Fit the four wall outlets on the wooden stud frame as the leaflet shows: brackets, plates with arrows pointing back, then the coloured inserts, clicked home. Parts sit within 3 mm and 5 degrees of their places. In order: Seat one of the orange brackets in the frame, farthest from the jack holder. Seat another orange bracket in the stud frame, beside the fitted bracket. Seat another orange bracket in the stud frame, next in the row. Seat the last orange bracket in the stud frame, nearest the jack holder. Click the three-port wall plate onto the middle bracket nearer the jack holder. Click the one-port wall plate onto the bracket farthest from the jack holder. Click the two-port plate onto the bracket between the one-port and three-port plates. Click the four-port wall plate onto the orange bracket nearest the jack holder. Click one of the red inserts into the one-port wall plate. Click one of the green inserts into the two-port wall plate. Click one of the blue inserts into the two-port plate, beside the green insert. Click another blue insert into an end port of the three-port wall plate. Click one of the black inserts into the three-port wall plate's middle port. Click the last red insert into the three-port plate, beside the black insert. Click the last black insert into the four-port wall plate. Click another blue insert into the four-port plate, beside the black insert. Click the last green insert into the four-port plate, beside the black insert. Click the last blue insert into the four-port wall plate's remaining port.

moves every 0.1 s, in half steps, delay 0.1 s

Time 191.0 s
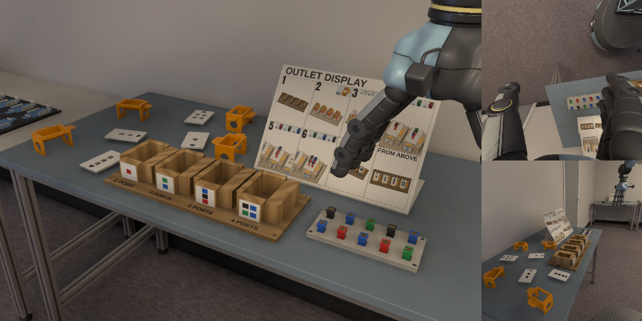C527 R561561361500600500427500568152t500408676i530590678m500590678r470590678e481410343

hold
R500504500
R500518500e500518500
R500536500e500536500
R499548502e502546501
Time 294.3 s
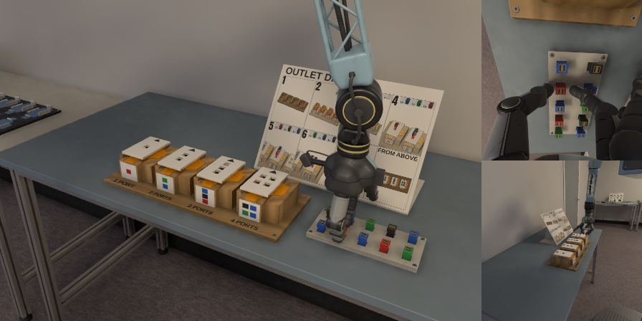C527 R564634439502600504550495586029t500472676i530624657m500525678r470624658e516459439

Rt500505500m500495500
Rt500505500m500495500
Rt500505500m500495500
Rt500501500m500499500
Rt500504499i500499501m500494498r500500499
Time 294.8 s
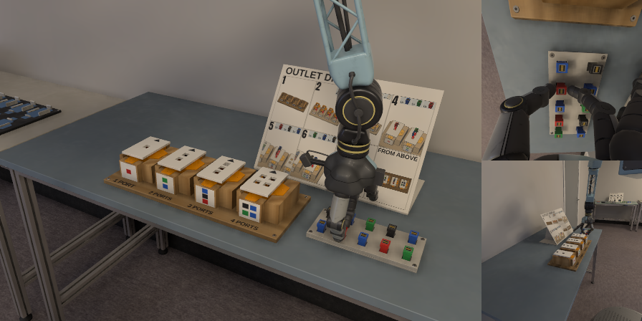C527 R564634439502600504550495586019t500477676i530624657m500520678r470624658e516459439

Rt500507498i500494505m500489496r500497503
Rt500510496i500493506m500485494r500493506
R500498500i500492506m500487495r500492506
R500494500i500492506m500487495r500491507
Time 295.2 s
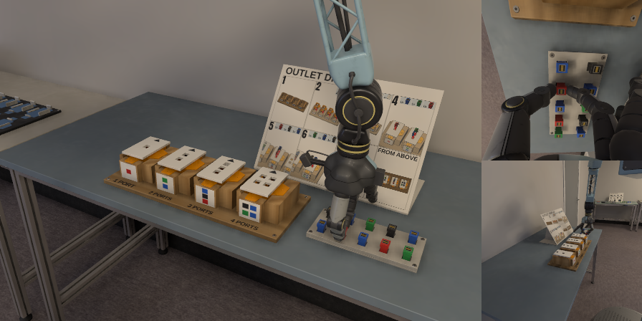C527 R564634439502600504550495586015t500479676i530620661m500517677r470619662e516459439

R500486500t500509497i500492506m500486495r500493505
R497472501i500492505r500494504
R490458506i500492505
R474448517i500492505r500496502
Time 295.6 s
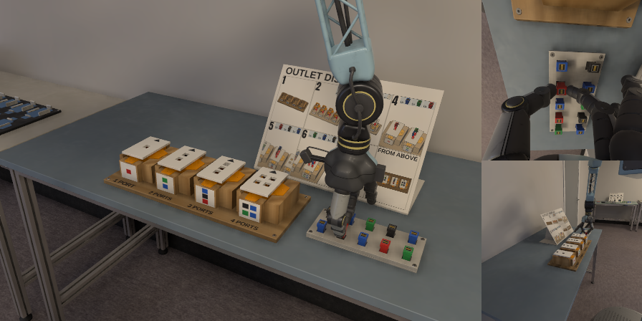C527 R563631439502600504550495586015t500479675i530610668m500517677r470609669e515456439

R455448529i500492505r500496502
R433454543i500492504r500495503
R416462555i500494503r500495503
R404466563i500495502r500495502
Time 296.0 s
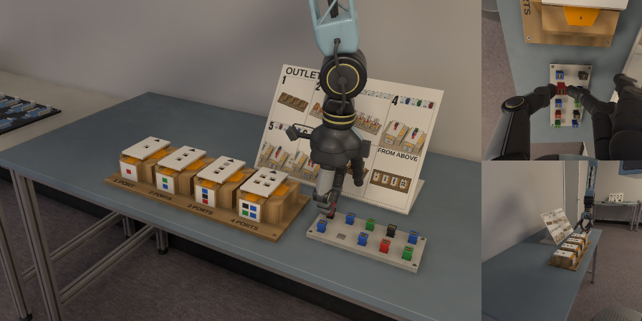C527 R554620445503600504550495586015t500479675i530600674m500517677r470604672e512443442

R400468565
R397472566i500497501r500498501
R397478566r500496502
R397486566
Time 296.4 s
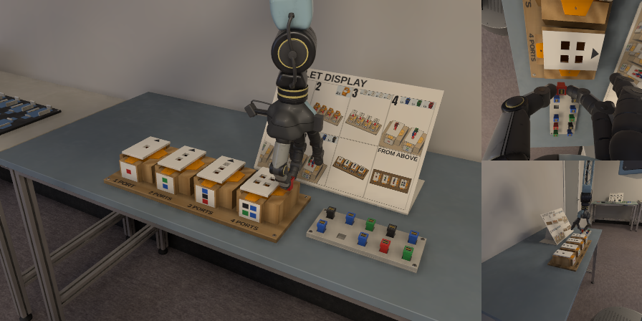C527 R533613459503600504550495586015t500479675i530595676m500517677r470599674e507431450

R397490568
R397492566
R397492566e478490545
R395492567e478494545
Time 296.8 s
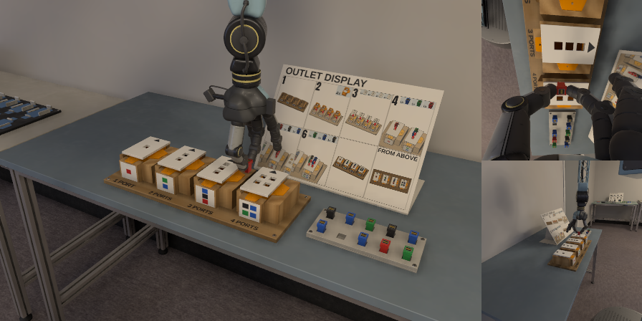C527 R511611474503600504550495586015t500479675i530594676m500517677r470595676e502427461

R395492567e475496552
R397494568e472498560
R397494568e467500564
R396492565
